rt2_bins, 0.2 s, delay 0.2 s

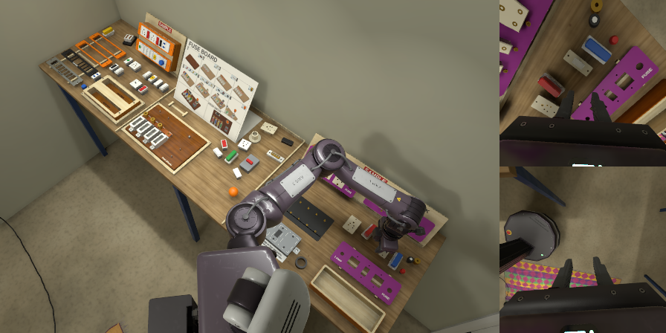R 428 -340 130, 0 1 -100, 71 -71 -1, 37. L 550 252 91, 0 0 -100, -26 -96 0, 31. Base. Camera 45 -110 1270, 6 53 -85, 99 -11 0

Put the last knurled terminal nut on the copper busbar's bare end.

0 127 129 129 128 128 128 168 127 129 129 128 128 128 182 147 111 123
